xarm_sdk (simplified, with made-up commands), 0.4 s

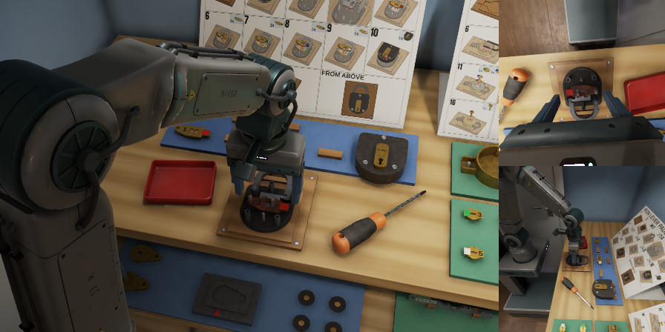R 425 -114 910, 0 0 -100, -1 100 0, 84. Camera -93 -257 1584, 63 21 -75, 25 -97 -6
arm.set_servo_cartesian([424.6, -113.9, 909.8, 179.9, -0.1, -179.5])
arm.set_gripper_position(650)

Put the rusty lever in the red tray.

arm.set_servo_cartesian([424.8, -112.9, 893.8, 179.8, -0.1, -180.5])
